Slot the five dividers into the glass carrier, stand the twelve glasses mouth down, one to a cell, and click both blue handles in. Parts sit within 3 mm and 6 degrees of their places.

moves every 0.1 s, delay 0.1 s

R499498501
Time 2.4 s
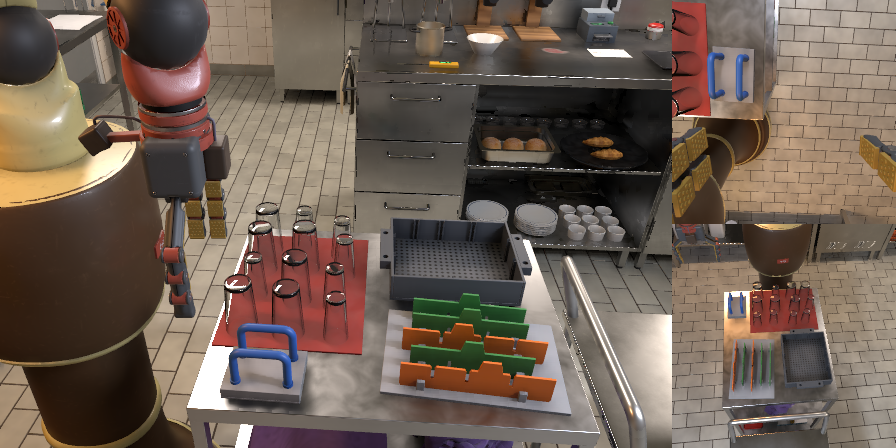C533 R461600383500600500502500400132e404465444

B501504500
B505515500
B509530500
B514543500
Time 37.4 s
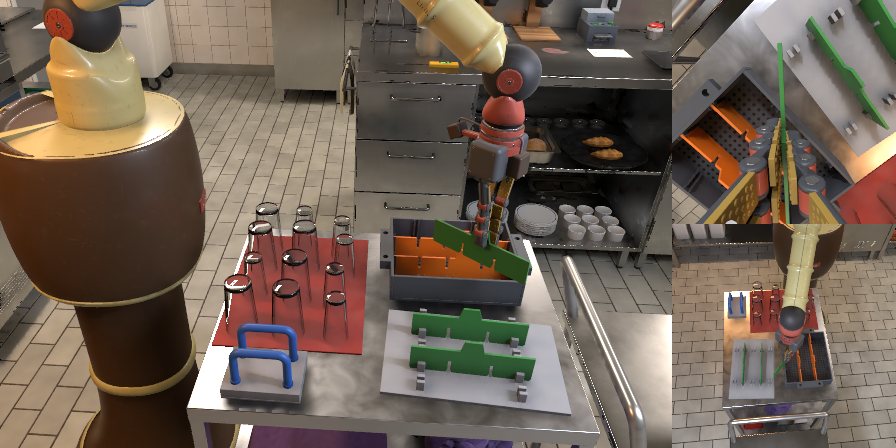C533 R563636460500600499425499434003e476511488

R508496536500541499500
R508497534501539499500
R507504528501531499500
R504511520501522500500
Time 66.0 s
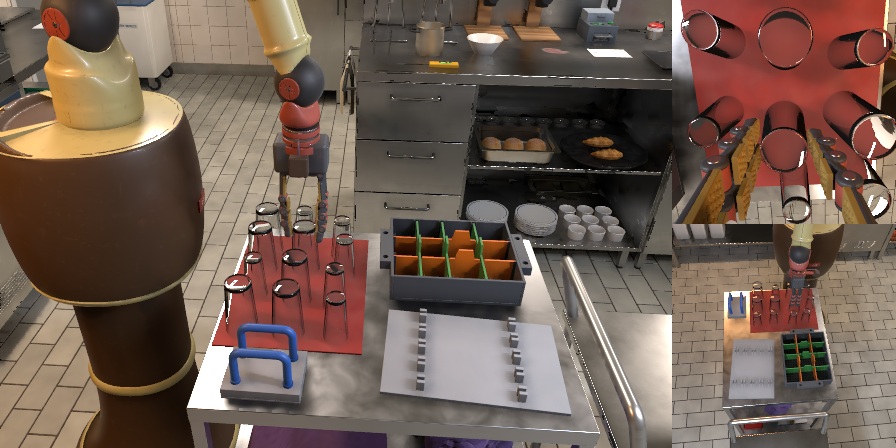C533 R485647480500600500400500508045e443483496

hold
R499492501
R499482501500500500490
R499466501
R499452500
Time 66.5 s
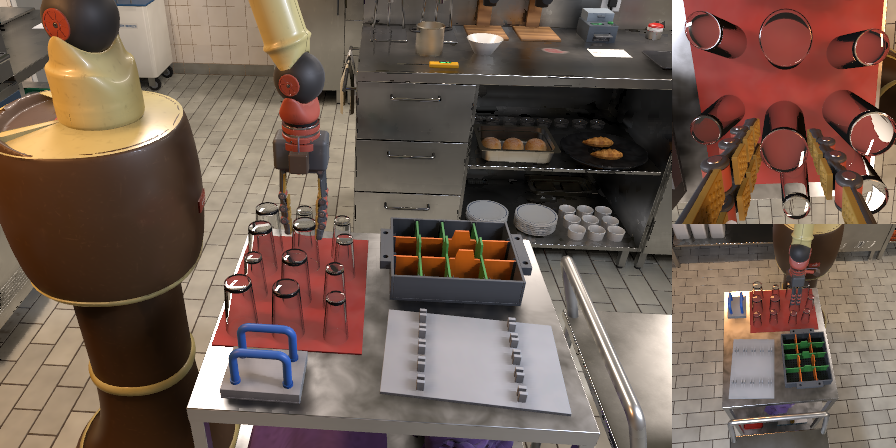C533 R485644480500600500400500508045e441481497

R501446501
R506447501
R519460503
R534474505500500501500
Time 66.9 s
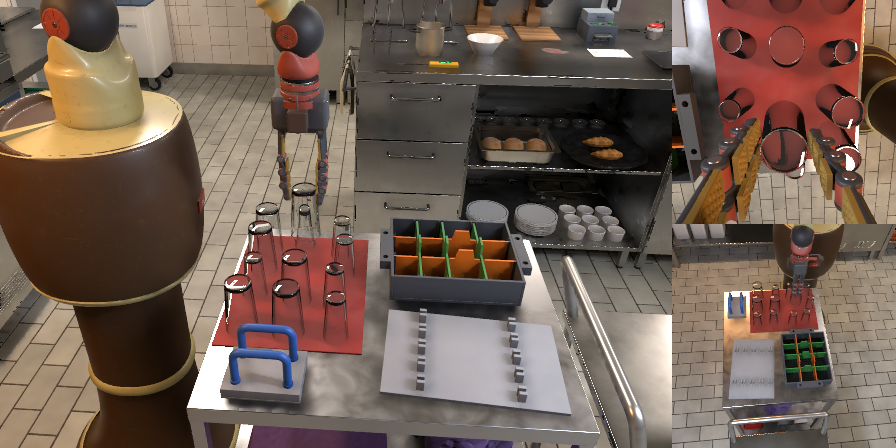C533 R486625481501600500400501508045e428470502

R549491508
R561499509
R564503510
R565502510
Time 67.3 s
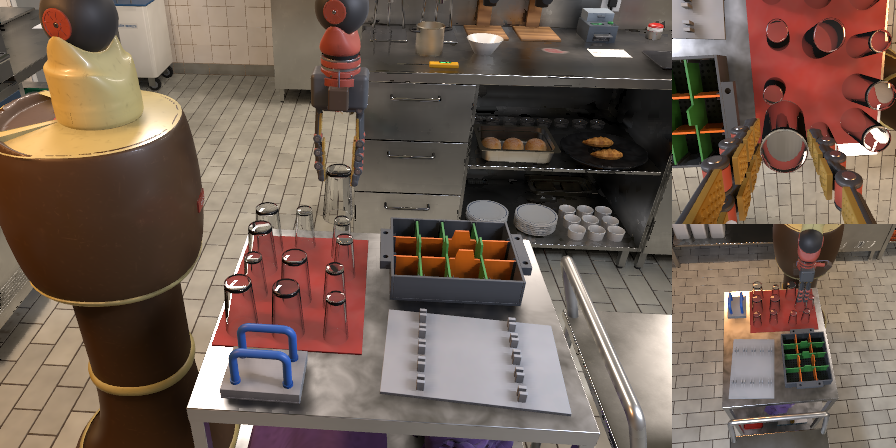C533 R504619484499600500400499508045e437472503

R563502510
R564502510
R565503510
R566503511
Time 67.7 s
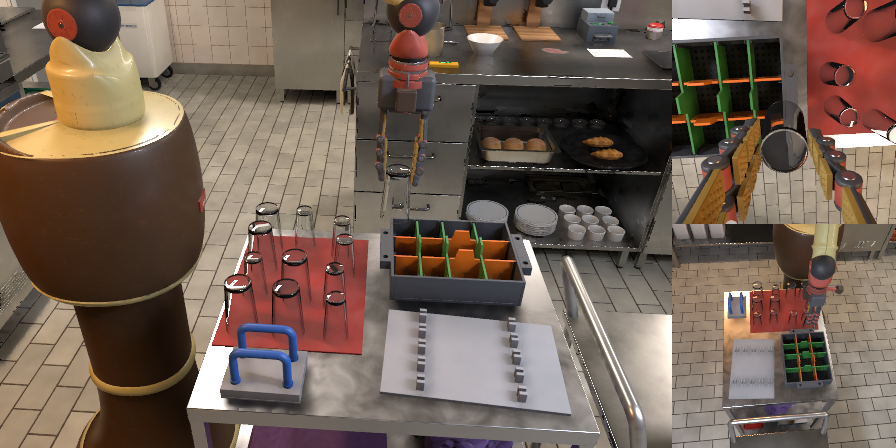C533 R531621488499600500400499508045e454482503

R566503511
R565503510
R559503509
R552503508
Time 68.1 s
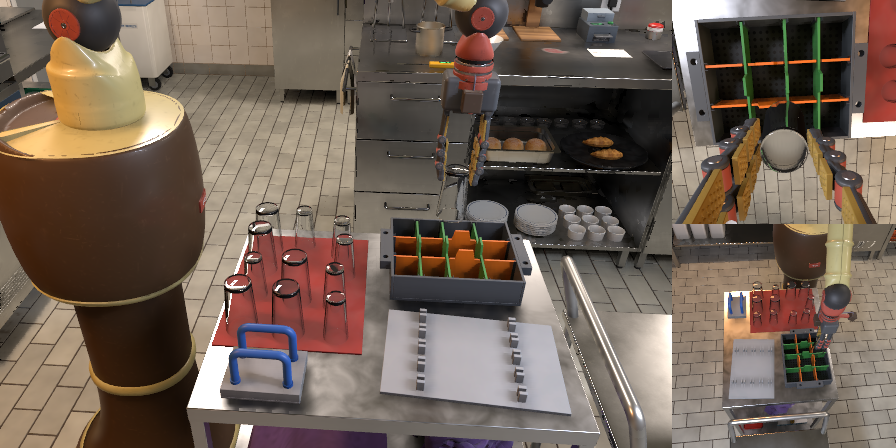C533 R559623492498600500400498508045e470497505

R538507506
R525511503
R511512501
R504509500
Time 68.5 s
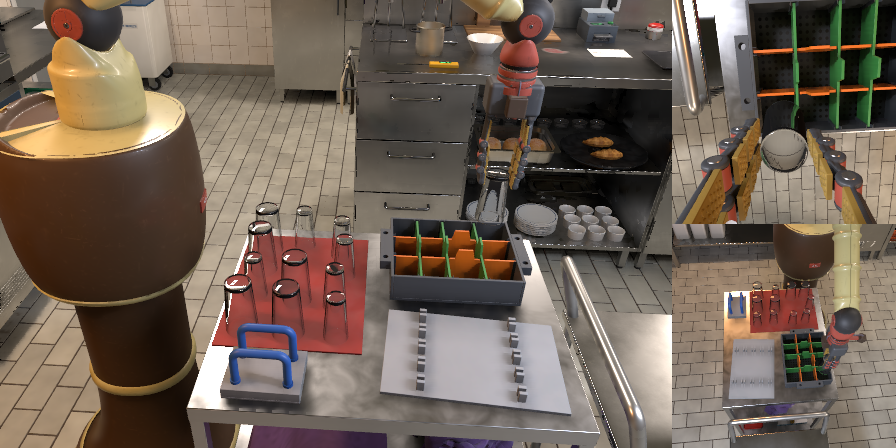C533 R576627495499600500400499508045e481511506

R499505500
R498502500
hold
R499499500
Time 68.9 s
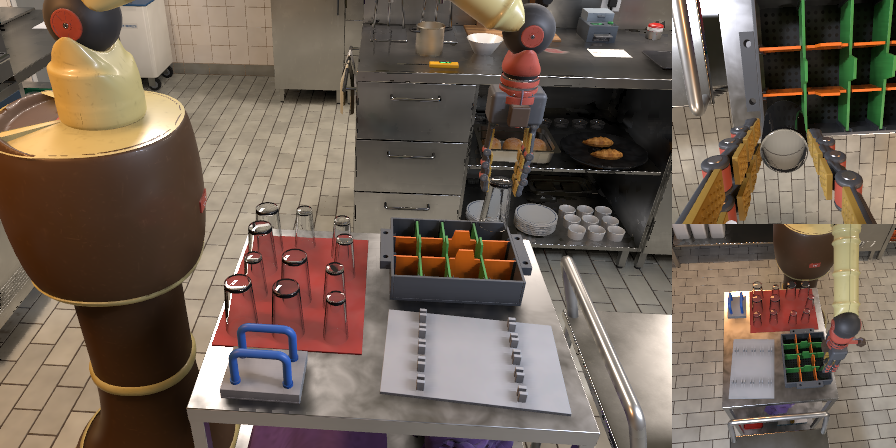C533 R577630495500600500400500508045e482513506

hold
hold
hold
hold
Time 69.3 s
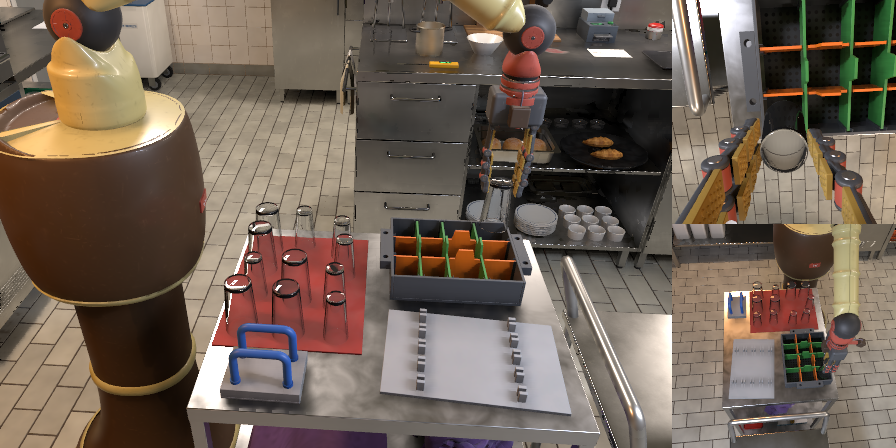C533 R577631495500600500400500508045e483513506

R497498499
hold
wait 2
R499499500
R499500500
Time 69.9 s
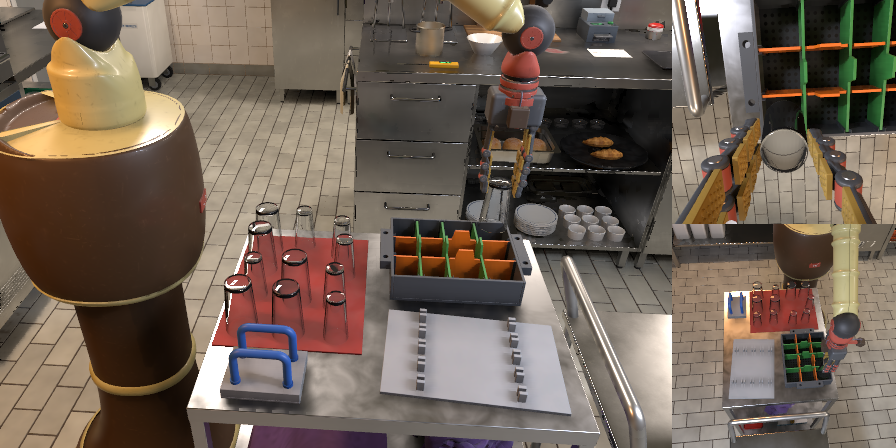C533 R577631495500600500400500508045e482513506

R499502500
R499504500
R498510500
R498514500
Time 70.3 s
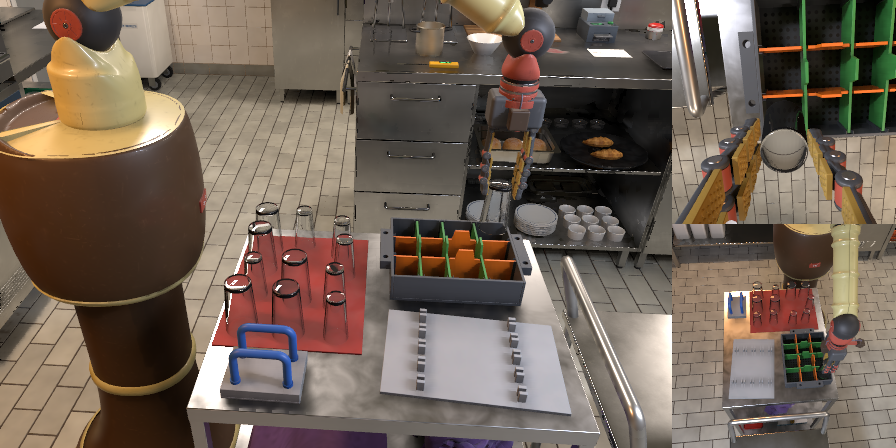C533 R577632495500600500400500508045e483514505

R498518500
R499518500
R499518500
R499516500
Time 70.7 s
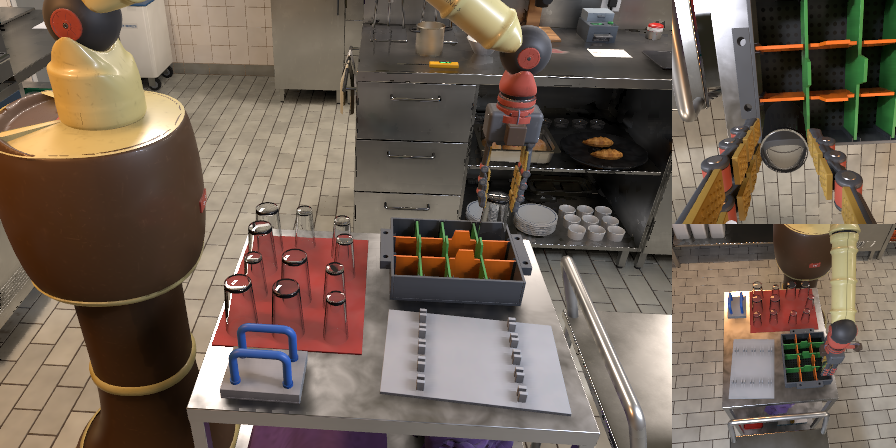C533 R577640495500600500400500508045e485519505

R499511500
R498505500
R498501500
hold
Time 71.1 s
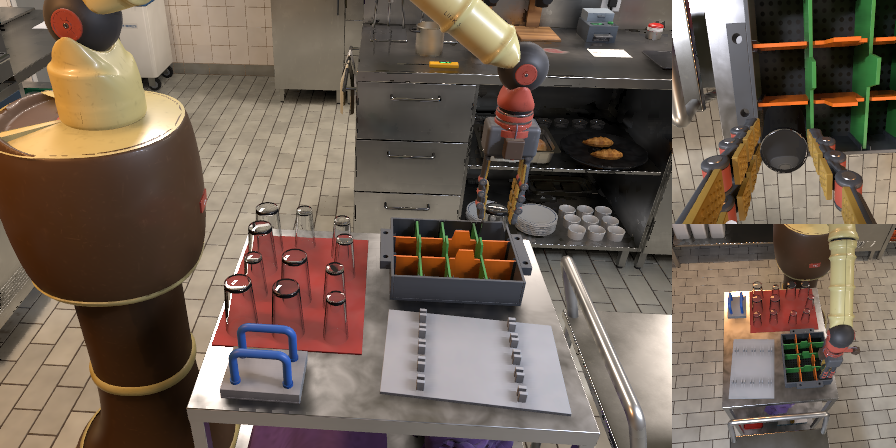C533 R577646495500600500400500508045e486522505

hold
hold
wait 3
R499499500500500500514
R499498500500500500507
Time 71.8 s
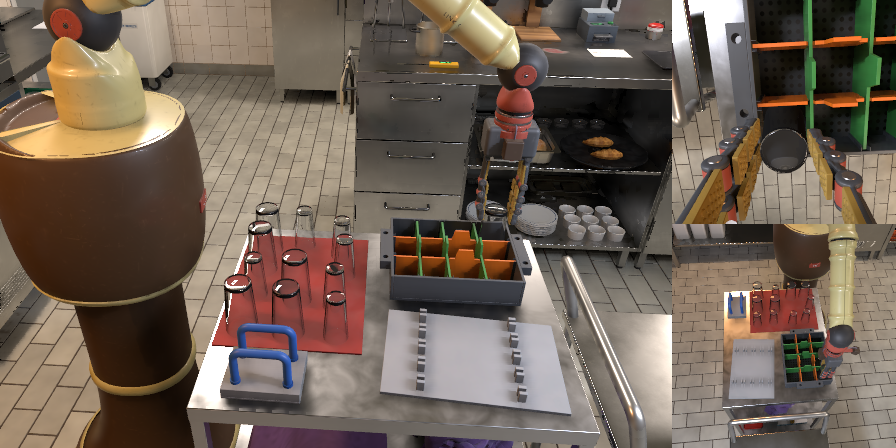C533 R577646495500600500400500508045e486522505

hold
hold
hold
hold
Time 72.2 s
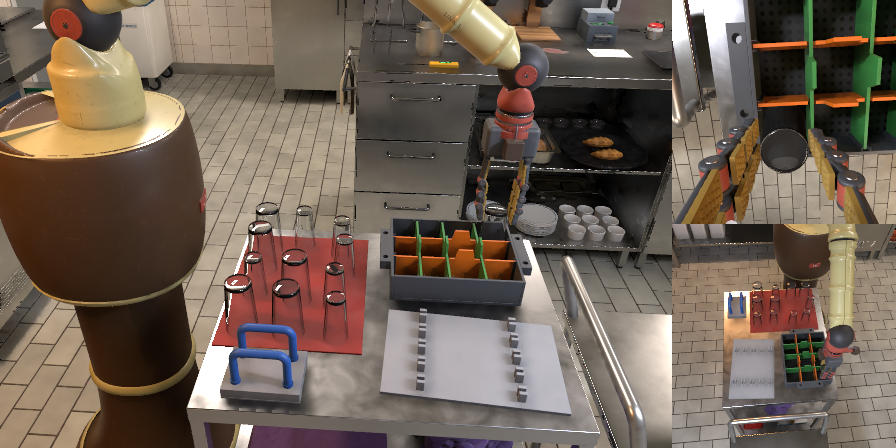C533 R577646495500600500400500508051e486522505

hold
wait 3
R498491500
R497483500
R493473500500498499500
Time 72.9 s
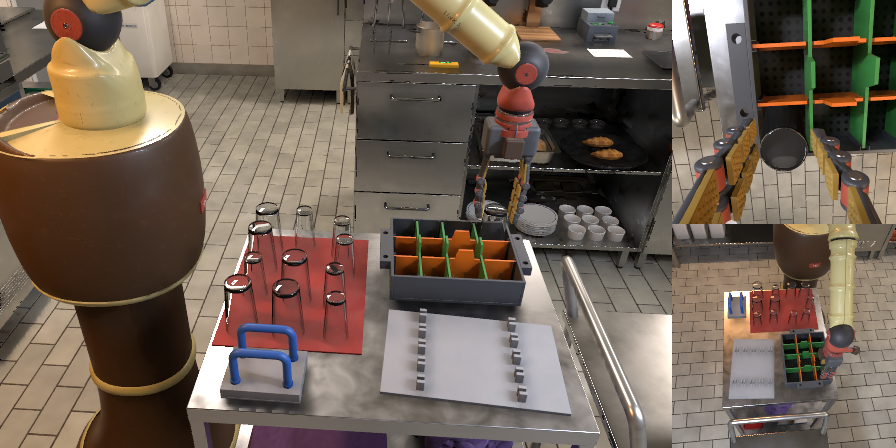C533 R577644495500600500400500508052e486522505

R484469500500495500493
R470475499500490500500
R455488498500485500500
R443499498500480501500
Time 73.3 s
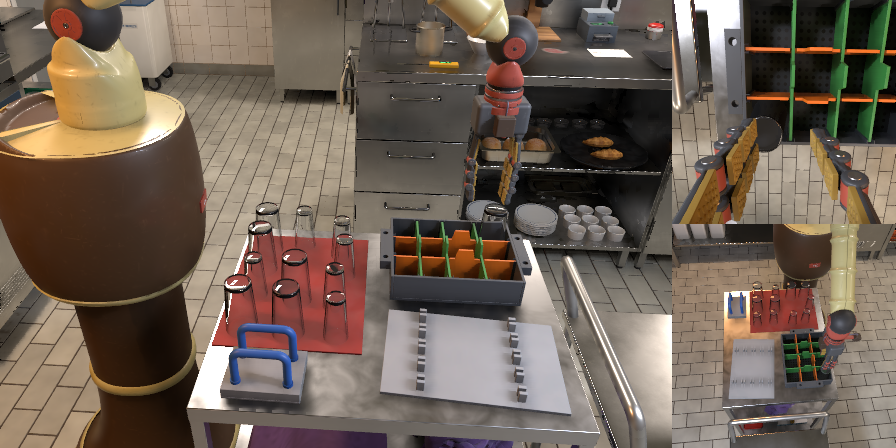C533 R569634494501600500400501498049e480510505

R436502498500477501500
R432504498500476501500
R431505498500476501500
R432505498500476501500
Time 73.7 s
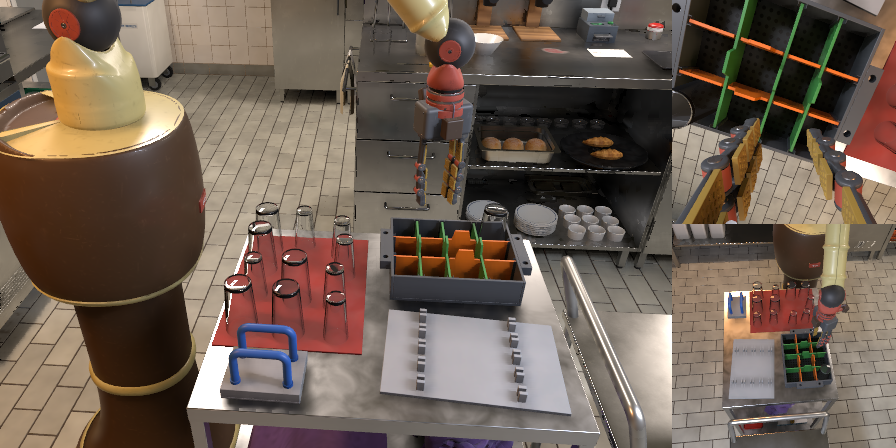C533 R543636493501600500406501466045e467496505

R433504498500476501500
R438503498500478501500
R446503498500481502500
R458503498499485502500
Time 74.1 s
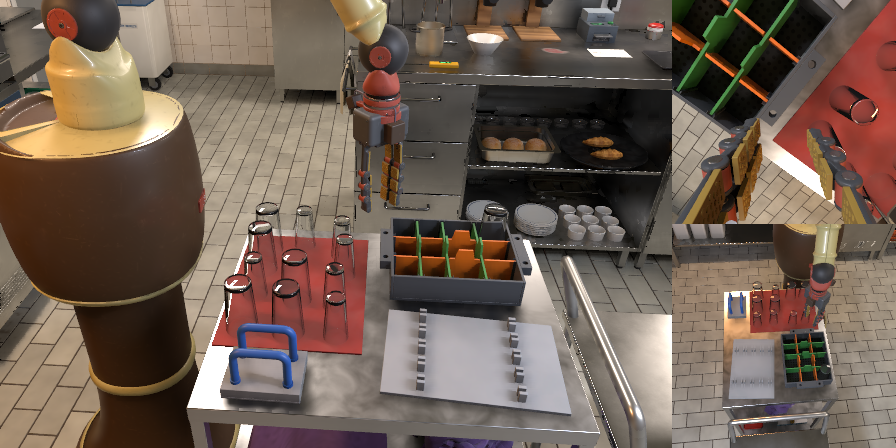C533 R517638493502600500422501438045e454486504

R469502499499489501500
R480500500500493501500
R486499500500496501500
R491499499500498501500
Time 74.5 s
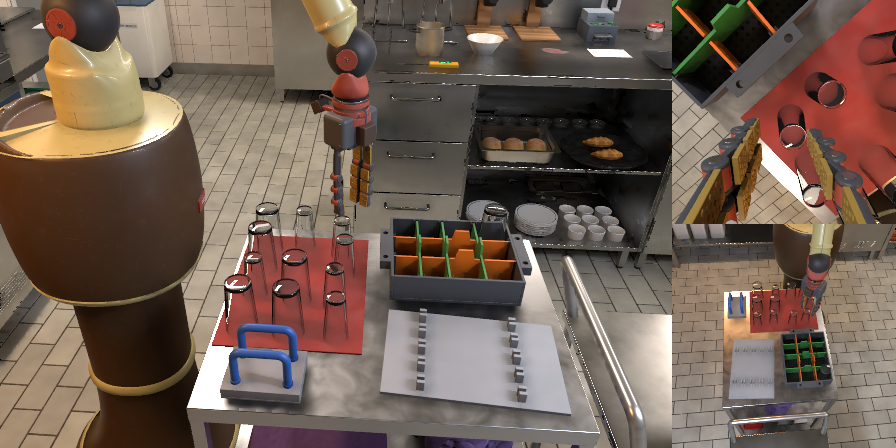C533 R506639492501600500432500427045e448482504

R494500499500498500500
R498499500500499500500
hold
hold
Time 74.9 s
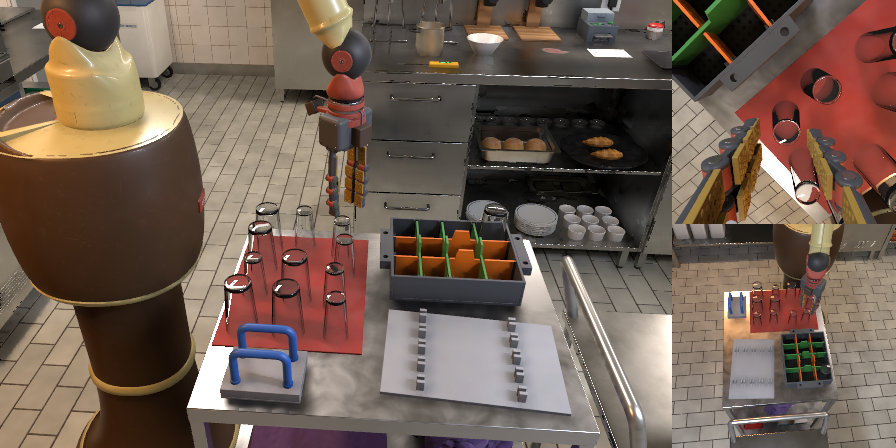C533 R504640492500600500433500426045e447482504

hold
R498504499
R497510498
R497517497
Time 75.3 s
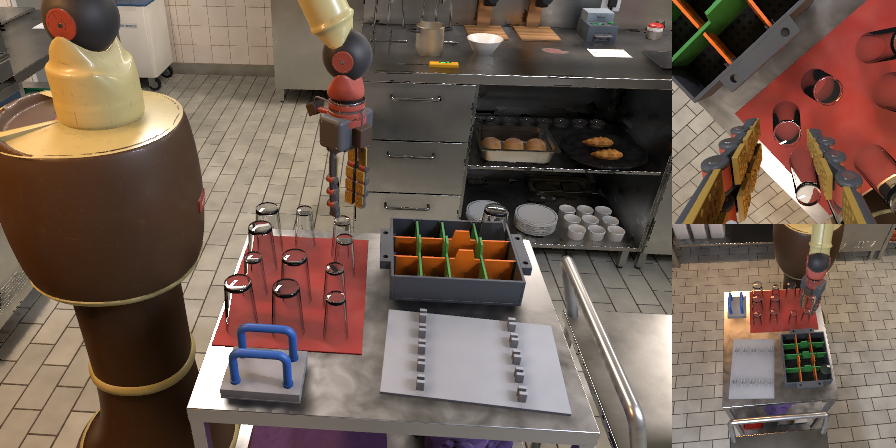C533 R504641492500600500433500426045e448482504

R498519498
R498516499
R499511500500500500482
R499505500
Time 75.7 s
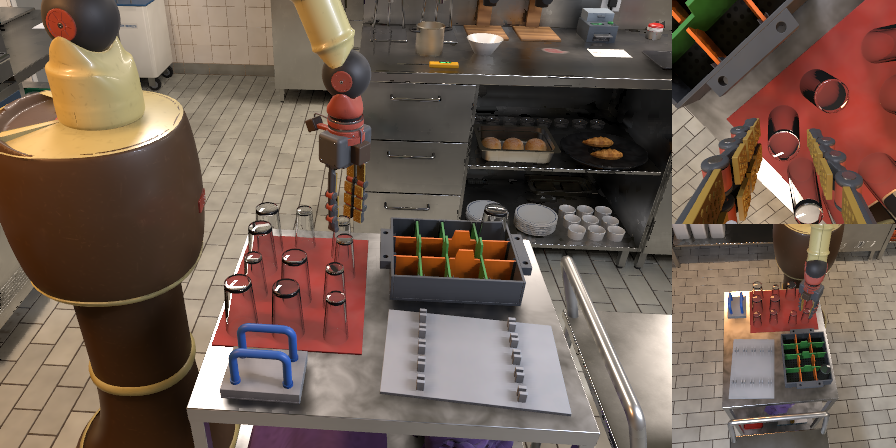C533 R504648491500600500433500426045e452487503

R498502500
R498500500
hold
hold
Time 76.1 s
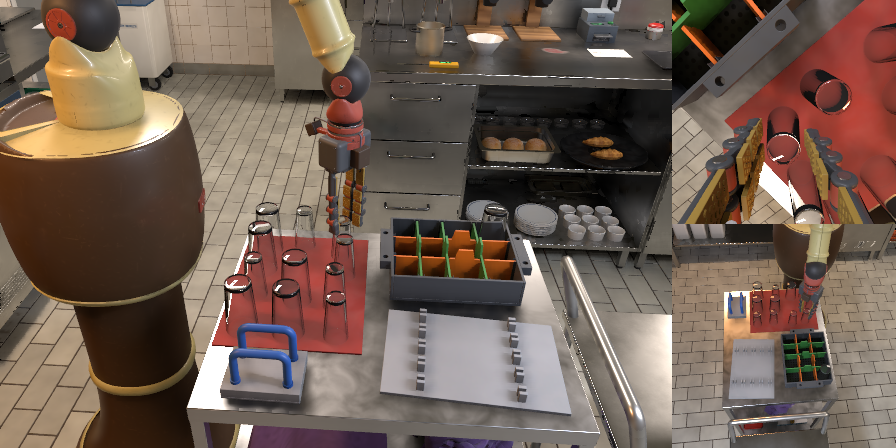C533 R503650491500600500433500426036e453489502

hold
hold
R499499500500500499492
hold
hold
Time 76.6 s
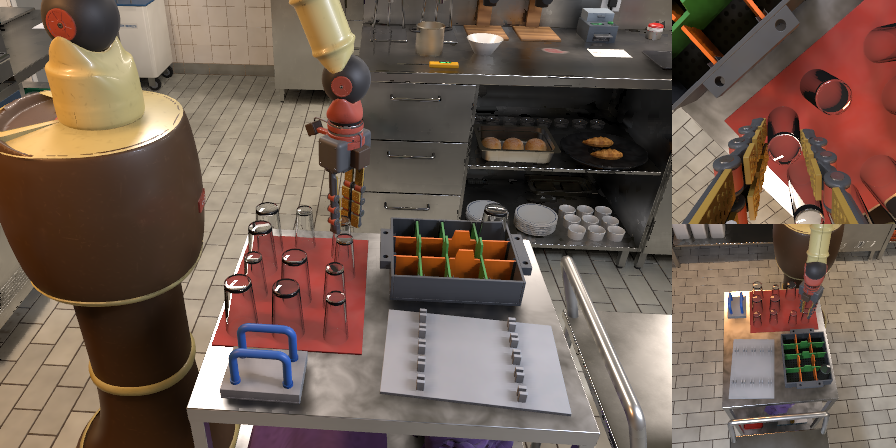C533 R503650491500600500433500426032e453489502

hold
R500491500
R500481500
R502464499500499500500
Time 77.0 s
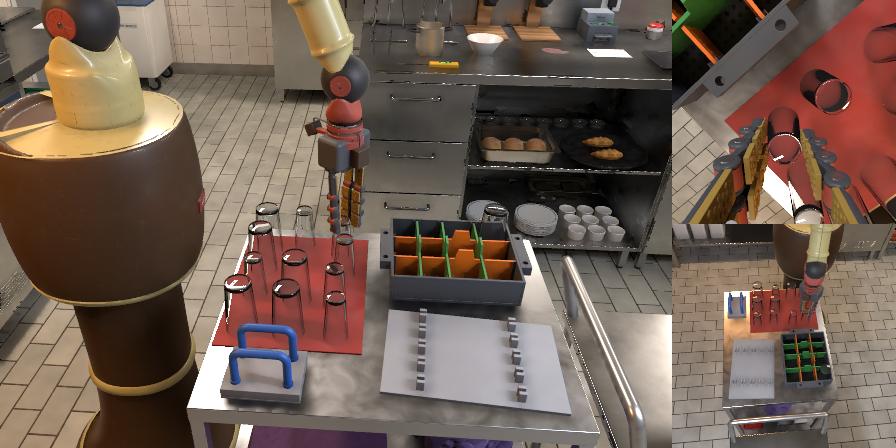C533 R503649491500600500433500426032e453488503

R506454498500496501500
R521456495500490500500
R537467492500484501500
R554478488500478501500
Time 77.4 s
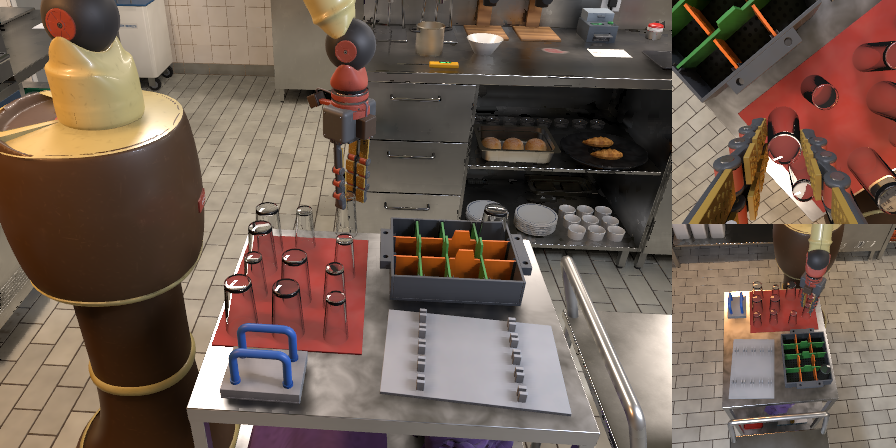C533 R507633491501600499438500421032e445480504

R565485485500473500500
R564488485500472499500
R556489486500475499500
R543492490500480499500
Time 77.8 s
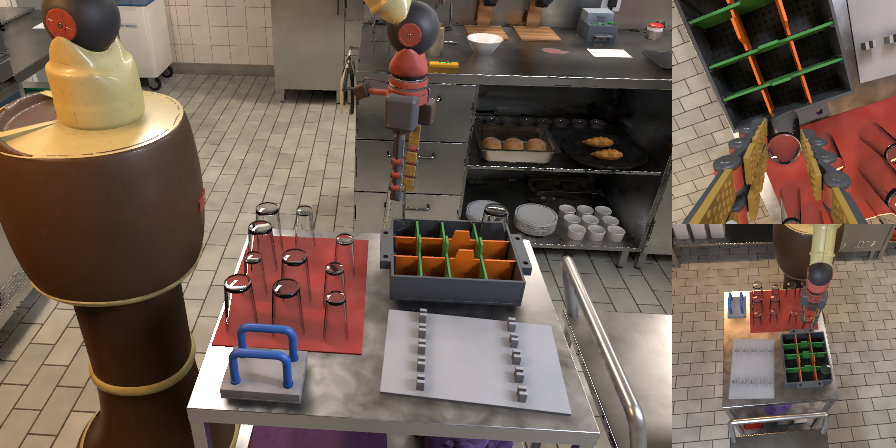C533 R532627485499600500469500405032e456486502

R531498493500485499500
R517505496500491498500
R507508499
R501507500
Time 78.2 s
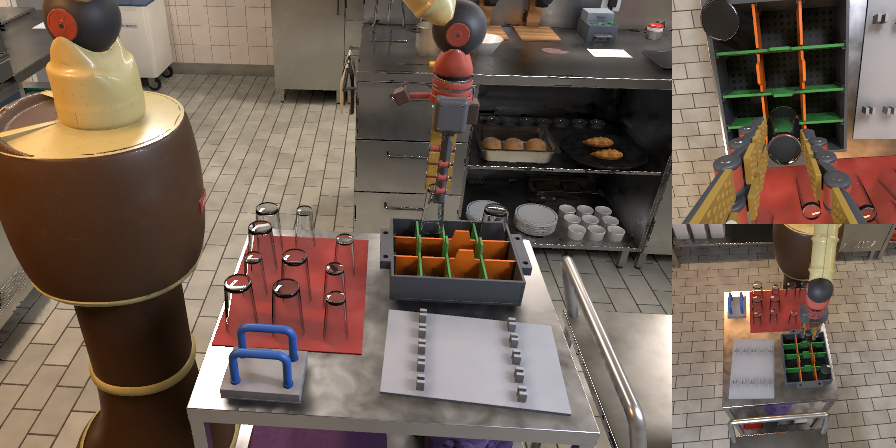C533 R546627482499600500491500400032e464493500

R500503501
hold
hold
hold
